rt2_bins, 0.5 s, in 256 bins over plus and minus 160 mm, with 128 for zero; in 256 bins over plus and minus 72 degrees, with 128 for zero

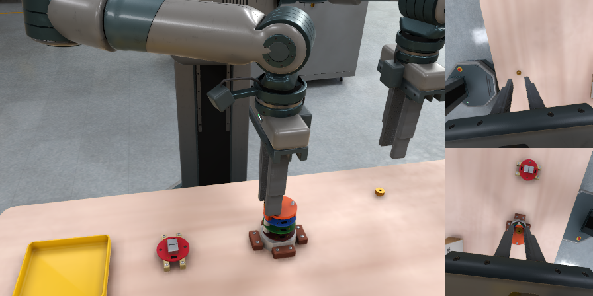R 648 47 92, -1 -1 -100, -99 -12 1, 26. L 542 286 114, 0 0 -100, 99 10 0, 30. Camera 1161 -69 532, -83 7 -55, 8 100 0

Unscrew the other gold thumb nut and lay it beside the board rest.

0 128 128 128 128 128 24 204 128 128 128 128 128 128 195
